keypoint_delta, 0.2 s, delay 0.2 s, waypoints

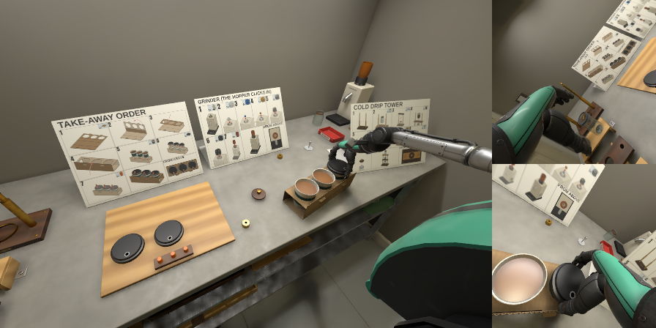R 381 474 581, 1 100 0, -24 0 97, 81, tips 16 -2 124, 24 94 125, 6 94 125, -11 43 56, -22 42 51. L -534 330 80, -23 88 41, 6 43 -90, 96, tips 15 10 124, 21 -104 125, 4 -104 125, -12 -105 122, -28 -102 104. Base. Head -26 36. Camera 575, 2 64 77, 100 -4 0

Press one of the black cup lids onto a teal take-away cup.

R499491500502500493499501503t500497500i500502500m500502500r501499500l500500500 L500500500t501499500i500500500m500500500r500500500l500499499 B500500500 E504501
